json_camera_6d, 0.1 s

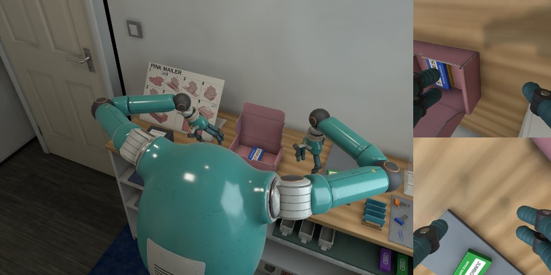R 404 111 1338, 1 76 64, -34 -60 72, 72, tips 0 -45 145, 12 44 147, -12 44 146. L 18 11 1432, 49 63 60, -79 2 62, 85, tips 0 51 146, 12 -51 146, -12 -51 147. Base. Camera 1890, -1 -76 -65
{"right": {"position": [0.404, 0.111, 1.338], "rotation": [-0.940, 0.226, -0.256, -0.342, -0.604, 0.720], "gripper": 0.072, "thumb": [0.000, -0.045, 0.145], "index": [0.012, 0.044, 0.147], "middle": [-0.012, 0.044, 0.146]}, "left": {"position": [0.018, 0.011, 1.432], "rotation": [-0.381, 0.772, -0.508, -0.786, 0.020, 0.618], "gripper": 0.085, "thumb": [0.000, 0.051, 0.146], "index": [0.012, -0.051, 0.146], "middle": [-0.012, -0.051, 0.147]}, "base": [0.000, 0.000, 0.000]}

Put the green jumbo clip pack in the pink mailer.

{"right": {"position": [0.445, 0.111, 1.340], "rotation": [-0.983, 0.122, -0.135, -0.182, -0.634, 0.752], "gripper": 0.072, "thumb": [0.000, -0.045, 0.145], "index": [0.012, 0.044, 0.147], "middle": [-0.012, 0.044, 0.146]}, "left": {"position": [0.018, 0.011, 1.432], "rotation": [-0.381, 0.772, -0.508, -0.786, 0.019, 0.618], "gripper": 0.086, "thumb": [0.000, 0.052, 0.146], "index": [0.012, -0.051, 0.147], "middle": [-0.012, -0.051, 0.147]}, "base": [0.000, 0.000, 0.000]}
